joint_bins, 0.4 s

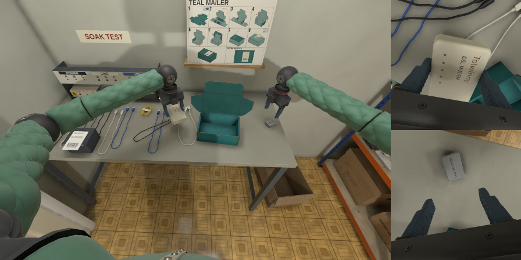R joints 65 39 -71 81 70 -89 97, 895 -262 115, 0 0 -100, -84 -54 0, 72. L joints 55 45 -61 100 69 -93 86, 780 244 132, -1 -7 -100, 62 -78 5, 74. Torso joints 780. Base. Head 10 48. Camera 144 15 737, 65 12 -75, 18 -98 0

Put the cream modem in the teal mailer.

128 128 128 128 128 128 128 167 135 111 116 132 125 119 95 149 128 128 128 128 128 128
